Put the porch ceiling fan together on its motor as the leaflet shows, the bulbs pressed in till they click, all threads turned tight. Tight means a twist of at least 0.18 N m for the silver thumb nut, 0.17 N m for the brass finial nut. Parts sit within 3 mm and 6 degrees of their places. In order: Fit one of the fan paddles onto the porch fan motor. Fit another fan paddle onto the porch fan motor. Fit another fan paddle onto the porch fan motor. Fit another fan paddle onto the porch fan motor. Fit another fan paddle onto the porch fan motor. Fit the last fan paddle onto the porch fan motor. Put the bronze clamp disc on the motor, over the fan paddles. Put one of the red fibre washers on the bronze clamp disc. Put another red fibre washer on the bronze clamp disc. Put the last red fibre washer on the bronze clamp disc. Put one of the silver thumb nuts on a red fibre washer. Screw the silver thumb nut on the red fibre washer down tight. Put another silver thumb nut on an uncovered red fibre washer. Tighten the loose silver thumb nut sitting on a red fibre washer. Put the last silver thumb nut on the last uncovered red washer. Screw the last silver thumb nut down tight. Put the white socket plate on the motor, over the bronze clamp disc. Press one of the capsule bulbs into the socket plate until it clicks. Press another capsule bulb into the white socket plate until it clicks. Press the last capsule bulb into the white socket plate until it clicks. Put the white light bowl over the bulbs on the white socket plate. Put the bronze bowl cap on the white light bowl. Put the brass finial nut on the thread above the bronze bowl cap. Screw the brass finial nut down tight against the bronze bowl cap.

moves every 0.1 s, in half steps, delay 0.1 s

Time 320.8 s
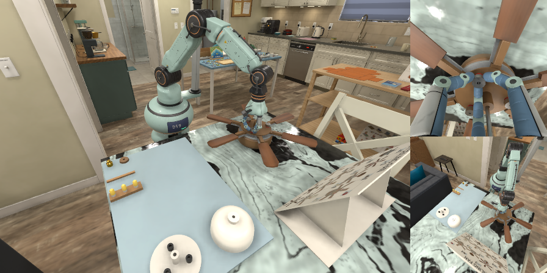C535 R556622434500600500477500597020t500482646i515510646m483509646e496517478

R498502499509506496500
R497502497513514493500
R497502497513528495500
R498502499516554498500
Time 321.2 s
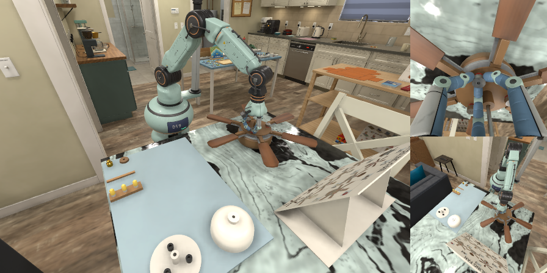C535 R556622434503600506482495598020t500483646i515509646m483509646e495517477

R498502499517578502500
R498502499514594507500
R498502500511604512500
R498502500512606514500
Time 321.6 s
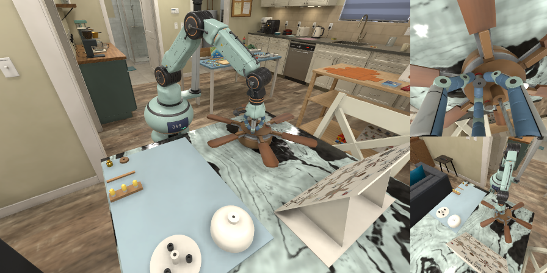C535 R556622433508599513535485593020t500483645i516510646m483510647e494518475

R498502500510604514500
R500502500510604514500
R500502500510604514500t500506498i490493495m511492494
R500502500510606514500
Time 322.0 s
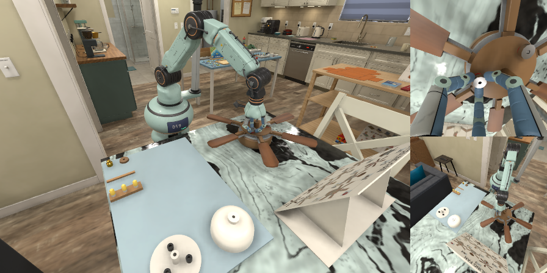C535 R556623434508599513591488539020t500484645i517510646m484510646e494518475

R500502500510604514500
R500502500510604514500i488494494m508493495
R500502500510604514500
R500502500509602512500
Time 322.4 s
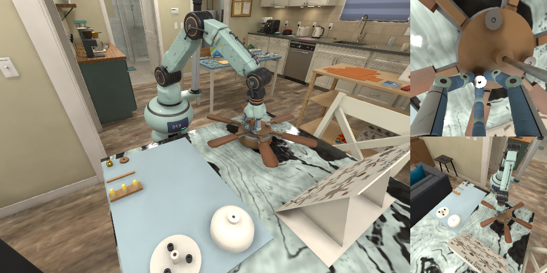C535 R556623433507599513592499460020t500483646i518509647m486510645e494519474

R500500500509604512500i487496494m507493497
R500500500510604514500
R500502500510604514500
R500502498508604515500
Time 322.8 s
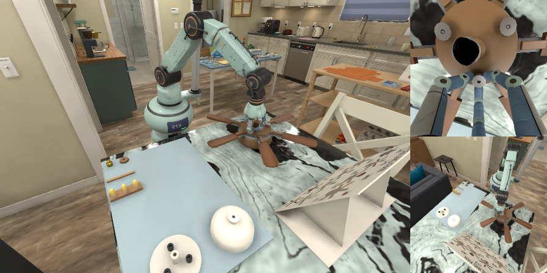C535 R556623434508599514536510407020t500482647i517509646m485508645e494519474

R498500499508604515500
R500500500510604514500
R500502500509602512500t500510495i489497496m508496497
R498502499509602512500
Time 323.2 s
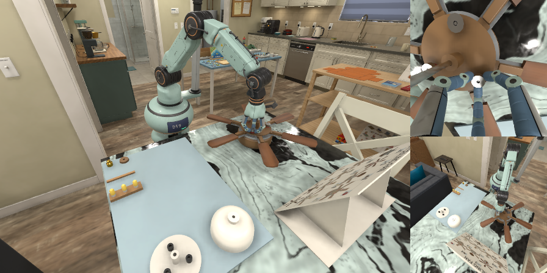C535 R556623434507599514458515411020t500481647i516508645m484508646e494519474

R498500499510604514500
R500500498510604514500i491497497m509496496
R498500500508604515500
R498500500508604515500
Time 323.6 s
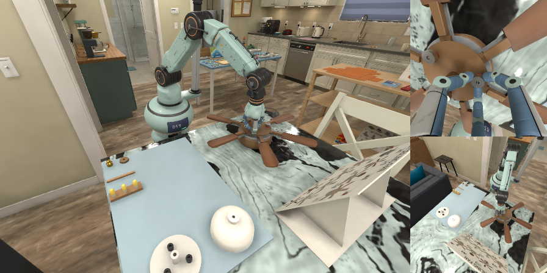C535 R556623434508599514406512468020t500481647i515509645m483508646e494519474

R500502498509596512500
R498500499506560509500
Ri493495497m511495495
R498502500500502500500
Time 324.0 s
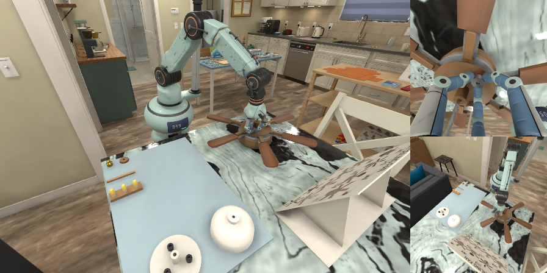C535 R556623434508599513405503532020t500482646i514509645m483508647e494518474

hold
hold
Rt500507497i495497498m509496496
R498502500500496500500t500502499i498499499m503499499
R498500499502492500500t500499500i501501500m499501500
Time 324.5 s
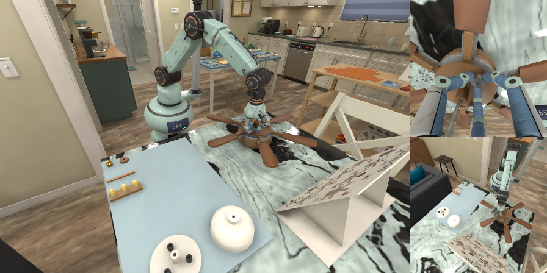C535 R556623434508599513406503534020t500481646i515509645m483508647e494518475

R500500498503482495500t500497500i503502500m497502500
R500500498499446490500t500496500i504503501m496503500
R498498500496410483500i504502500
R500498500493392481500i502501500m497502500
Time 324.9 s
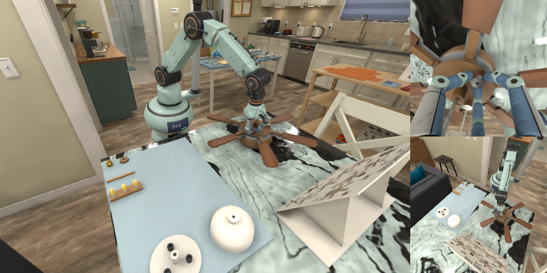C535 R556623433509598515401506514027t500478647i517510645m480509647e494519474

R500498500491390482500t500499500i502501501m499502500
R500500500489390480500t500499500i502501501
R500500498489392480500
R500500500489390480500i502500500
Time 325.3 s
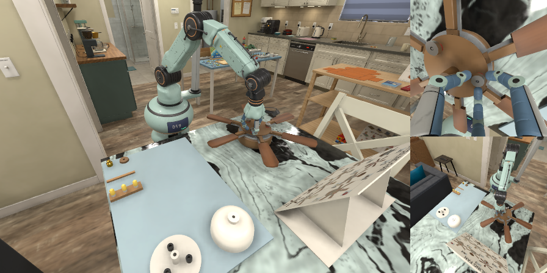C535 R556622434510598517425518436032t500476647i520512646m478512647e493519473

R500500500489390480500
R500500500489390480500i501500500
R500500500489392482500
R500500500487392483500
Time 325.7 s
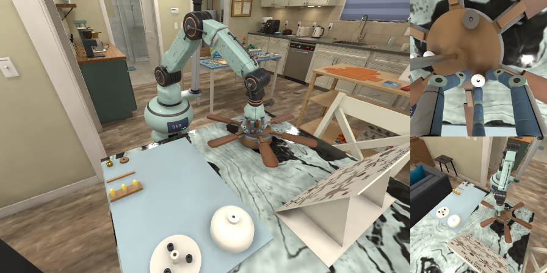C535 R556622433510598517500517402034t500475647i522512646m478512647e493519473

R502500500487390481500
R500500500489390480500
R500500500489390482500
R500500500489388482500
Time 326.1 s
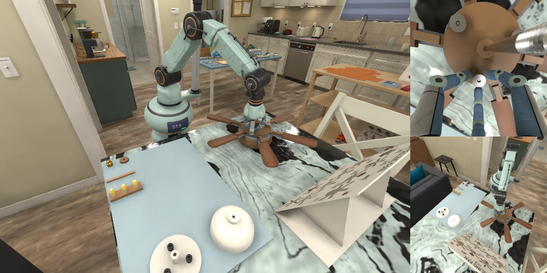C535 R556622433510598517575504433034t500475647i522512646m478512647e493519473

R500500500489390480500
R500500500489390480500
R500500500487388481500
R500500500487392481500
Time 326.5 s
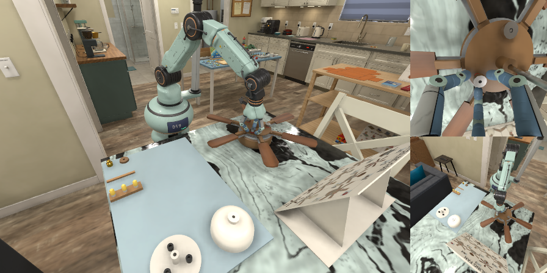C535 R556622433510598518598488512034t500475647i522512646m478512647e493519473

R500500500489392480500
R500500500489390482500
R500500500487390483500
R500500502487390481500
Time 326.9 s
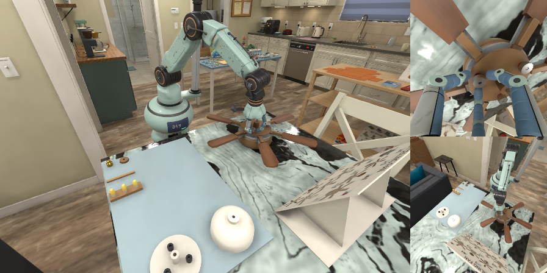C535 R556622433510598518555480581034t500475647i522512646m478512647e493519473

R500500502487390481500
R500502500484390486500
R500504500482398488500
R500502502490436492500
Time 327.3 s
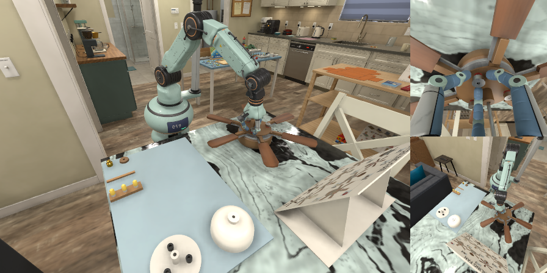C535 R556622433509598516473487595034t500475647i522512646m478512647e494519474

R500500502498478499500
Rm500501500
hold
Rt500505500i496498500m505498500
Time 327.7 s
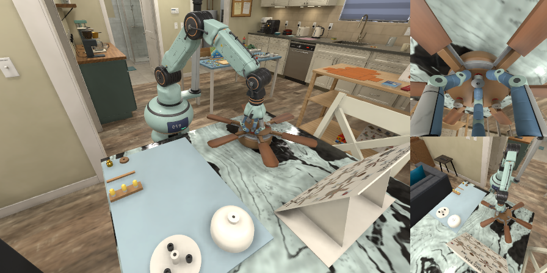C535 R556623434507599514447492584034t500475647i522512646m478512647e494519474

R500500500500502500500
R501500498500506500500t500505500i496498500m505497500
R501500498500514502500t500505500i496498500m505497500
R500502500501528504500t500505500i496498500m501499499
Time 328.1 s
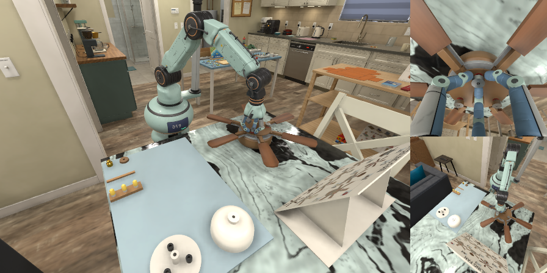C535 R556623434508599514448492585025t500480647i518510646m482511647e494519474

R500502500504554507500t500501500i496498500
R500500500507578511500t500503498i497498498m506495497
R500500500509596512500t500507496i493496496m511492495
R500500500510604514500t500509495i490495494m514490493
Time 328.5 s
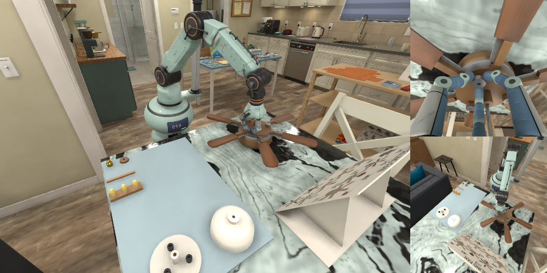C535 R556623433508599513485488598023t500481647i516509647m482512647e494519474

R500500500510606514500t500509496m512491494
R500500500510608514500
R500500500510608514500i489496495m510490495
R500500498510608516500
